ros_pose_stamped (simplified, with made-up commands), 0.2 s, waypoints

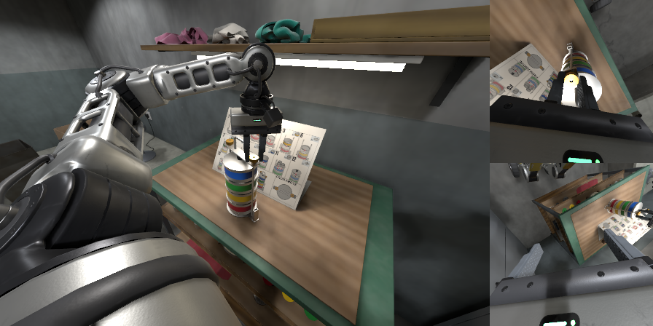R 222 -260 1267, 11 52 -85, -13 85 50, 110. L 352 318 1120, 0 0 -100, -80 60 0, 24. Base. Head 49 35. Camera 98 66 1353, 54 61 -58, 75 -66 0
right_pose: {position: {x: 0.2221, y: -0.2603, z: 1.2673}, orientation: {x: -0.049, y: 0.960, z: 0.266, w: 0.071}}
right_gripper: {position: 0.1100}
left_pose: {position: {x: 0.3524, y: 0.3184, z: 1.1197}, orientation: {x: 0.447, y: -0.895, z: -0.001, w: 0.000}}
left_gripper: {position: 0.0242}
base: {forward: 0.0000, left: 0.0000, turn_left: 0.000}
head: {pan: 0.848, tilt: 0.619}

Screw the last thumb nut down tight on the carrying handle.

right_pose: {position: {x: 0.2222, y: -0.2602, z: 1.2674}, orientation: {x: -0.050, y: 0.960, z: 0.266, w: 0.068}}
left_pose: {position: {x: 0.3525, y: 0.3186, z: 1.1197}, orientation: {x: 0.238, y: -0.971, z: -0.001, w: 0.000}}
left_gripper: {position: 0.0199}
head: {pan: 0.847, tilt: 0.619}
